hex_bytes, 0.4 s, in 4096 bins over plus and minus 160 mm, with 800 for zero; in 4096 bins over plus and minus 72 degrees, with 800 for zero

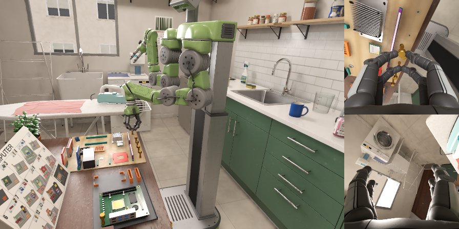R -262 127 1725, -44 62 65, -55 39 -74, 126, tips 18 -74 147, 18 74 147, -18 74 147, -18 -74 147. L -222 531 1184, 9 99 -15, 85 0 53, 13, tips 19 14 146, 18 -14 146, -18 -6 143, -18 6 143. Base. Camera 1381, 1 34 94, 100 -4 0

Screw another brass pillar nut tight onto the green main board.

8008017FC8008008000008008008008008008008008008008008008004504307877967FF5BDFFC800800800800800800800800800800800800800800800
